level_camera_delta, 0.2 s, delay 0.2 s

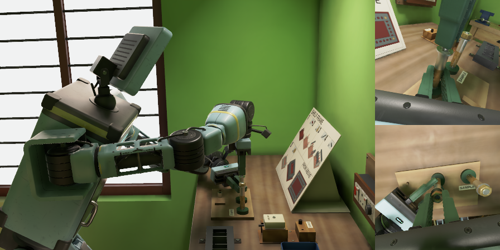R 164 534 1445, 0 100 1, 3 1 -100, 18. L 161 602 1450, 43 25 -87, -90 -1 -44, 15. Base. Camera 662, -1 25 97, 100 4 0

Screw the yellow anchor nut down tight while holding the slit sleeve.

R500501501501600501482 L501503500501500500485
